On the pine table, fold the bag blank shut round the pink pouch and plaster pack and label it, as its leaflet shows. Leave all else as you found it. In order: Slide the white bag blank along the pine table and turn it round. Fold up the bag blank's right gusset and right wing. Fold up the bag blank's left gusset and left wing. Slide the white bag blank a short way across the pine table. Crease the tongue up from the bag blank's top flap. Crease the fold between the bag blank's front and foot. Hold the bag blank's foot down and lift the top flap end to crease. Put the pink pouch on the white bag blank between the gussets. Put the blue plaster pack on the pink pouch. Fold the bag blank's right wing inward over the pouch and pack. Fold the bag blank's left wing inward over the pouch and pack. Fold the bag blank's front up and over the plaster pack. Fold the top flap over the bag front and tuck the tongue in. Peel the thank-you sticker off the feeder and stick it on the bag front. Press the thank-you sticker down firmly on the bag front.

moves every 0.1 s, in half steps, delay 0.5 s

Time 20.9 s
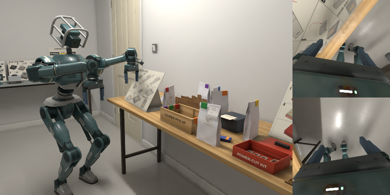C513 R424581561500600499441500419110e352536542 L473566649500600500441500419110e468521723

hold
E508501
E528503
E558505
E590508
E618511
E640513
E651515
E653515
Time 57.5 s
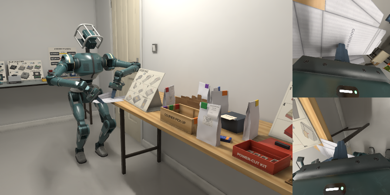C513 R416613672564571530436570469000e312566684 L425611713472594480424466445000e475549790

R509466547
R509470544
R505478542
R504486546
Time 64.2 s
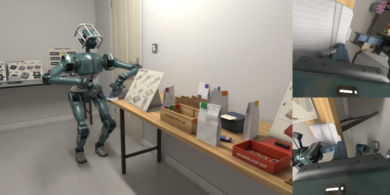C513 R412607702564567538443574465000e302564683 L418610717447578468432438461000e478556802

R518526509
R519510511
R513490507
R506478501
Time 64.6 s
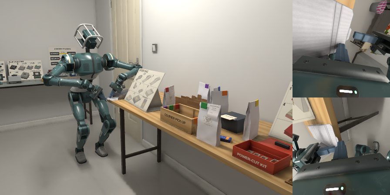C513 R413612702564567538443574465000e304566684 L418610717447579468432438461000e478556802

R502478499
R504482502
R508488504
R515490509
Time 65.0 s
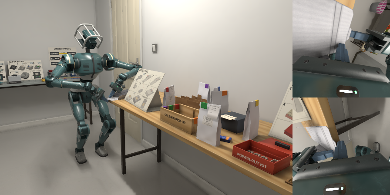C513 R417614705564567538443574465000e307568685 L418610717447578468432438461000e478556801

R523482512
R528474519
R522484518
R511502507
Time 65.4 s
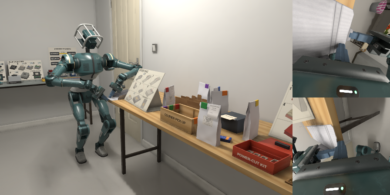C513 R417612705563568538442574465000e308566684 L418610716447578468432438460000e478556801

R507508502
R504510502
hold
R502506499
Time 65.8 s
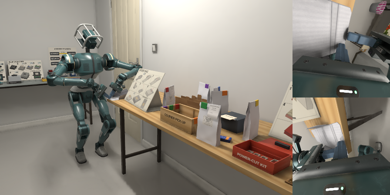C513 R422608707564567538443574465000e312566683 L418610716447578468432438460000e478556801

hold
hold
R499490498 L498496501
R493476495 L507480502
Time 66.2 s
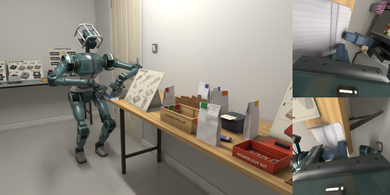C513 R422609708564567538443574465000e312566684 L418610716447578468432438461000e478556801

R477472485500500503500 L535474502503500497500
R461482477498500504500 L569484506503500495500
R451492468497500505500 L591492511505498493500
R444498465 L597498522505498493500
R453500471498500504500 L594500534504496492500
R467500481e474486500 L592502544505494491500e511482552
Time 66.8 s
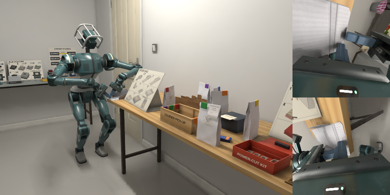C513 R421606707564567538443574465000e310564683 L419608717447579469432438460000e479554802

R484500490498498501500 L591502550507494492500e509482552
L590502548505494493500e506486549
L590502548505492493500
L590502548505492493500
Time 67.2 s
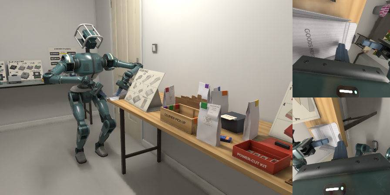C513 R409604700561570537440571464000e301561683 L441606721453583471429444457000e481552811

L591502550505494493500
L589502549507494492500
L587502548507492492500
L579504544505494493500
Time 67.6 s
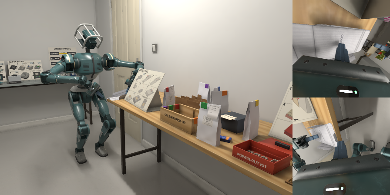C513 R407604698561571537440571463000e299560683 L459607731458586471429449452000e482548822

L558514533502496496500
L536522520
L518526509
L505524503
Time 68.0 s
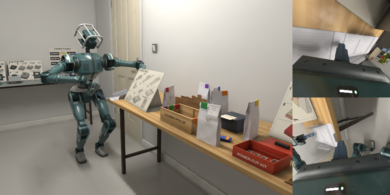C513 R407604698561571537440571463000e299560683 L481607743465590473429456445000e482547830

L500514500
L500514500
hold
hold
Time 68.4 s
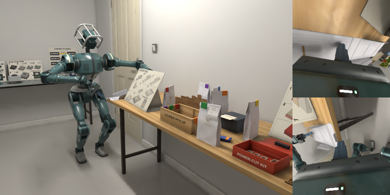C513 R407604698561571537440571463000e299560683 L490610748467590473430457443000e482548832

R500506500 L487514493e500496497
R500510500 L473514486
R500510500 L464514480
L466514484
L477514490
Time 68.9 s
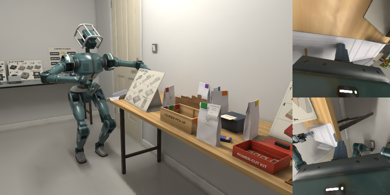C513 R407604698561571537440571463000e299560683 L490611748467590473430457444000e482548832

R502500499
hold
hold
hold
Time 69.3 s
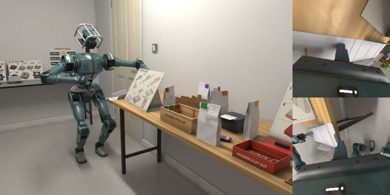C513 R407606699561571537440571463000e299561683 L486611745468591473429458443000e482547830

R503500495500498500500 L494512487501504502500
R507500492500496500500 L497512477501508502500
R508500488500496500500 L500512472500508500500
R508500488500494500500 L501510476500506500500
R507500489500494500500 L500500487
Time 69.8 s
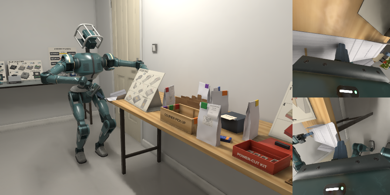C513 R407605698561571537440571463000e299561683 L485611745468591473429458443000e482547830

R505502491501496502500 L496490501500500500500
R503500495 L491486520500490500500
R502500499500498500500 L488490536500484500500
R500500500 L489502532500486500500
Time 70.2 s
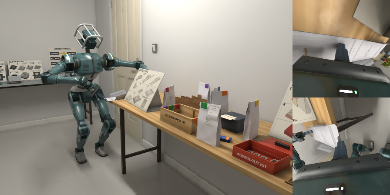C513 R408605696559571539442571460000e301561683 L485611740466591475427458447000e482548825

L494512518500492500500
L498518507
L498518501
L500514500
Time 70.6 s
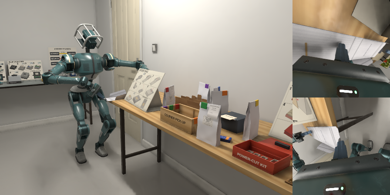C513 R409605695558571540442571460000e303561683 L484609744468591473430458442000e482547830

hold
hold
hold
hold
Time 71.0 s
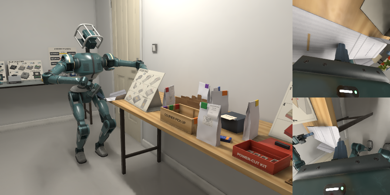C513 R409605695558571540442571460000e303561683 L483611746469591472432458440000e482547833

R502522506500502500500
R504542515500504500500
R509554524500504500500
R516550526500504500500
R523536525
R528512519
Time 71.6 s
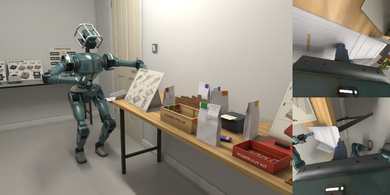C513 R409606695558571540442571460000e303562683 L483611746469591472432458440000e482547833

R519482511
R509456505
R509428505
R513410507e509456485 L500514500500500500500
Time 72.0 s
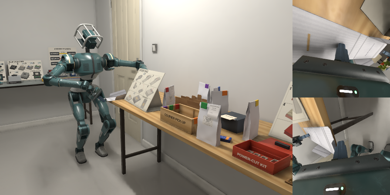C513 R411616700559571539441571461000e306567684 L483611746469591472432458440000e482547833

R519404511
R524402514
R531404519
R540404524
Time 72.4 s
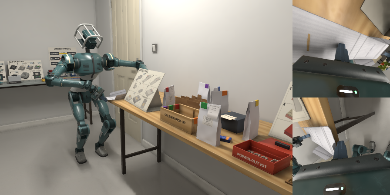C513 R415610703559571538441571462000e308564683 L483611746469591472432458440000e482547833

R547410529
R553414534
R558422538
R565426540e576452511
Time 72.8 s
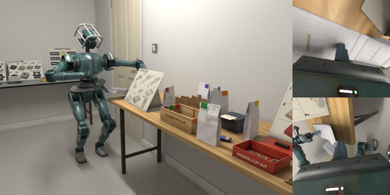C513 R419589705560571538441571461000e313554680 L483611746469590471432457440000e482547834

R571436543e578450517
R574442548
R579452550
R583458552
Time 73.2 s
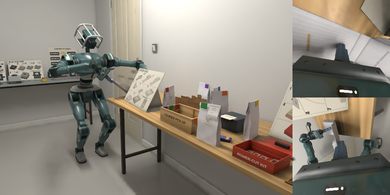C513 R431567713559571538441571461000e327545680 L483611746469590471432457440000e482547834

R585468555
R585476555
R583486552
R576494547
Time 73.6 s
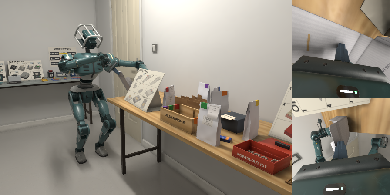C513 R447554724559571538441571461000e344535685 L483611746469590471432457440000e482547834

R559500535
R538502521
R502502499
R467502475
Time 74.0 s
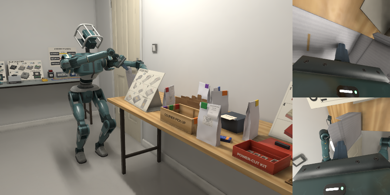C513 R463549734559571539441571461000e363530698 L483611746469590471432457440000e482547834

R441504455
R425510448
R416520444
R415528442
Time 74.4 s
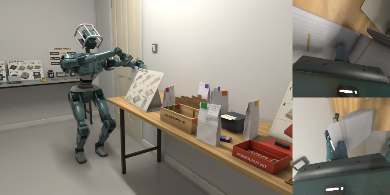C513 R474548741559571538441571461000e369529704 L483611746468590471432457440000e482547834

R417538441
R418546443
R422556447
R427564451 L499510498
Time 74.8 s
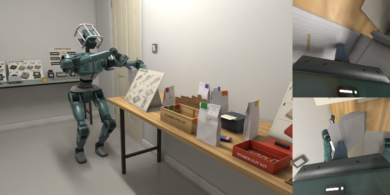C513 R457550730560570538441571462000e355532691 L483611746469590471432457440000e482547834

R432572454e422536483 L496492498503502497500
R438578458 L492470496
R443582464 L487454493505504496500
R449588469 L480454488505506493500
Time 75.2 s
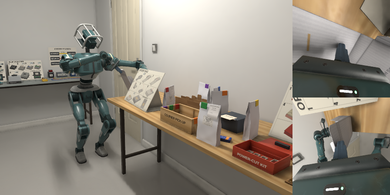C513 R439559719560570538441571462000e335540682 L483611746469590471432457440000e482547834

R458596470 L465472479507510492500
R464600475 L454488475510512490500
R472600481 L453502474508512488500
R479600486 L457510475507512489500e502494458
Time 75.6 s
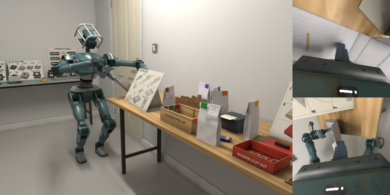C513 R427574710560570538441571462000e319549680 L482607746469591473431459440000e482545833

R487590490 L465516482505512493500
R491576492 L476518486503510495500
R495558497 L488514494
R497544500
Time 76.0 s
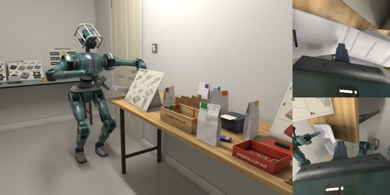C513 R418595704560570539441571462000e309559682 L474601741474595481424468443000e483544826

R499524498 L500500500
hold
hold
hold
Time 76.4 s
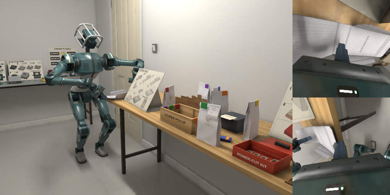C513 R415615702559571539441571462000e308567684 L467605738478597486418474449000e483544820

hold
hold
hold
R500500503
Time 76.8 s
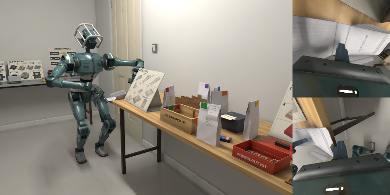C513 R415618702559571539441571461000e308568685 L467605738478597486418474449000e483544820

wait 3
L499514498
L497528497
L499532498
L500526500
R500498500 L500522500
